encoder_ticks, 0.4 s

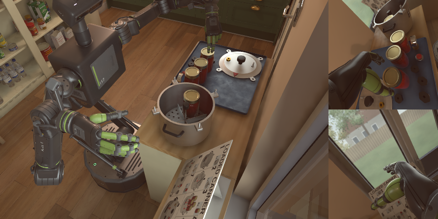R joints 50 55 12 120 59 -79 88, 476 -340 412, 69 68 -25, 72 -66 20, 96, tips 15 -12 123, 21 106 124, 4 106 125, -13 107 122, -28 104 102. L joints 102 77 -83 85 119 -84 -47, 445 407 174, 0 0 -100, -52 86 0, 85, tips 15 3 125, 24 -97 126, 7 -97 126, -10 -40 66, -22 -39 60. Torso joints 295. Base. Camera 737 -608 898, -32 56 -77, 89 45 -4
2612,2672,2187,3412,2722,1147,3046,96,15,-12,123,21,106,124,4,106,125,-13,107,122,-28,104,102,3209,2929,1106,3020,3403,1093,1509,85,15,3,125,24,-97,126,7,-97,126,-10,-40,66,-22,-39,60,295,0,0,2048

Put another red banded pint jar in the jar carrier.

2613,2672,2187,3412,2721,1147,3046,96,15,-12,123,21,106,124,4,106,125,-13,107,122,-28,104,102,3200,2932,1104,3027,3402,1103,1507,85,15,3,125,24,-97,126,7,-96,126,-10,-40,66,-21,-39,59,295,0,0,2048
